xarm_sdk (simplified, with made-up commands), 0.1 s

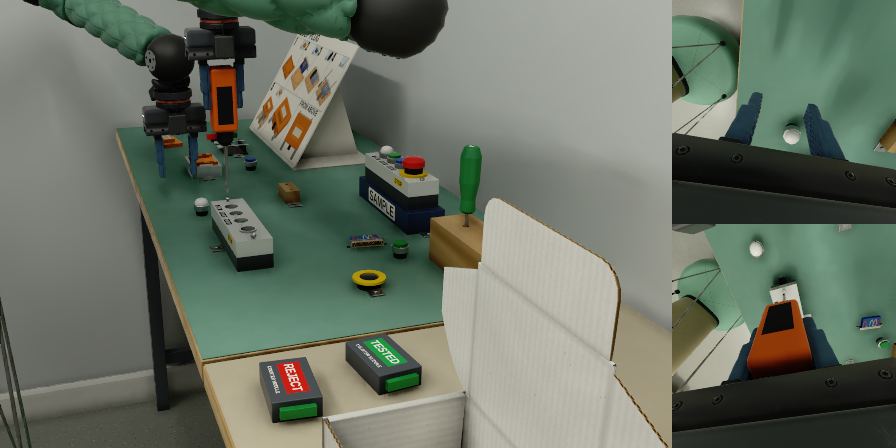R 553 -112 227, 0 0 -100, 91 -41 0, 42. L 554 58 72, 0 0 -100, 93 -37 0, 48. Base. Camera -188 -1269 498, 61 71 -34, 76 -65 0
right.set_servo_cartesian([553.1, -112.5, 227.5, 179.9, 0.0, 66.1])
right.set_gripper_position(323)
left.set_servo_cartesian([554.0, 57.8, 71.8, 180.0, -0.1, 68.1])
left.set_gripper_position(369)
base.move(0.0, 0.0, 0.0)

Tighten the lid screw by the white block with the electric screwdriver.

right.set_servo_cartesian([553.9, -110.5, 223.7, 179.9, 0.1, 66.1])
right.set_gripper_position(245)
left.set_servo_cartesian([554.1, 58.1, 71.8, 180.0, -0.1, 68.2])
